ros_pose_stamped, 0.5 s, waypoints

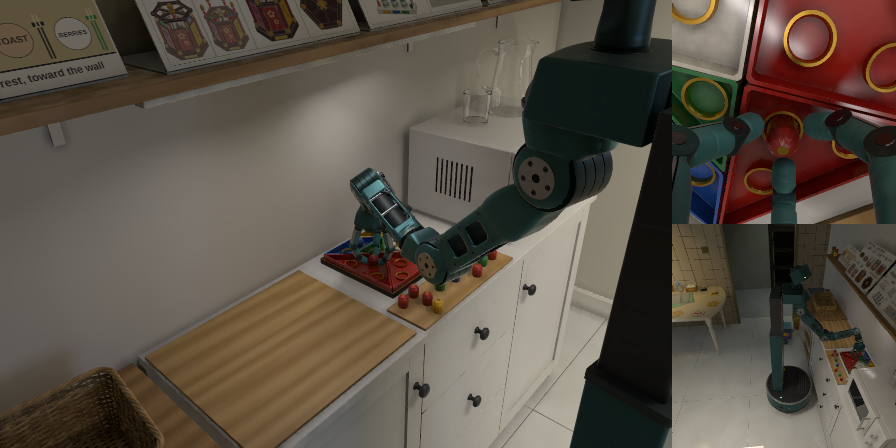R 601 -90 836, 0 0 -100, -62 78 0, 34, tips 0 -25 152, 22 13 153, -22 12 152. Base. Camera -306 685 1568, 71 -52 -47, -60 -80 -4
pose: {position: {x: 0.6006, y: -0.0900, z: 0.8359}, orientation: {x: -0.328, y: 0.945, z: 0.002, w: 0.000}}
gripper: {position: 0.0338}
thumb: {thumb_x: 0.0000, thumb_y: -0.0254, thumb_z: 0.1525}
index: {index_x: 0.0218, index_y: 0.0126, index_z: 0.1528}
middle: {middle_x: -0.0216, middle_y: 0.0125, middle_z: 0.1524}
base: {forward: 0.0000, left: 0.0000, turn_left: 0.000}

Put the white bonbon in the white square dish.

pose: {position: {x: 0.5894, y: -0.1141, z: 0.8657}, orientation: {x: -0.299, y: 0.954, z: 0.001, w: 0.001}}
gripper: {position: 0.0342}
thumb: {thumb_x: 0.0000, thumb_y: -0.0257, thumb_z: 0.1525}
index: {index_x: 0.0219, index_y: 0.0128, index_z: 0.1528}
middle: {middle_x: -0.0214, middle_y: 0.0124, middle_z: 0.1529}
